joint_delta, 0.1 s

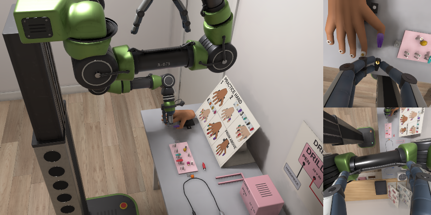R joints -5 81 125 -4 115 2, 276 -197 1628, 0 0 -100, 100 0 0, 126, tips 0 -75 146, 12 74 147, -12 74 147. L joints 6 -5 91 38 -87 86, 425 193 880, 0 4 -100, 7 -100 -4, 8, tips 0 14 145, 12 -12 147, -12 -12 146. Torso joints 808. Base. Camera 88 -982 2021, 19 74 -65, 98 -22 3

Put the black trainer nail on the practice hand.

L599505493487446427492t500494498i500505498m500504499 B500500500
